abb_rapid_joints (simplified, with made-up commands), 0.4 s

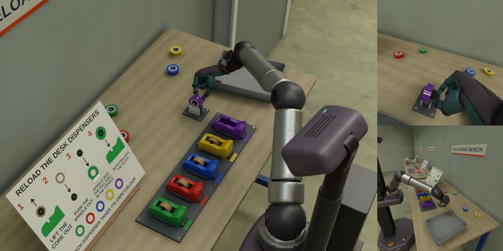R joints 64 54 25 53 25 67 -47, 551 -389 61, 1 44 -90, 100 -3 0, 1, tips 15 34 123, 16 58 124, 6 43 73, -10 40 66, -21 39 59. Torso joints 565. Base. Camera -155 934 1440, 35 -61 -72, -87 -50 0
MoveAbsJ [63.7,54.2,25.2,53.2,24.7,67.3,-47.4], v10, fine, tool0;
g_MoveTo 1.5;
Set_thumb [15.1,34.2,123.3];
Set_index [15.9,58.2,124.3];
Set_middle [6.3,43.1,73.1];
Set_ring [-9.7,40.0,65.6];
Set_little [-21.0,38.8,59.0];
Set_torso [565.0];
Set_base [0.0,0.0,0.0];

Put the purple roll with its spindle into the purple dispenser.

MoveAbsJ [63.8,53.0,25.4,55.6,25.0,65.9,-47.6], v30, fine, tool0;
g_MoveTo 0.0;
Set_thumb [16.1,37.7,122.6];
Set_index [16.8,54.7,123.5];
Set_middle [6.6,43.2,68.5];
Set_ring [-9.7,40.2,60.6];
Set_little [-20.2,38.9,55.8];
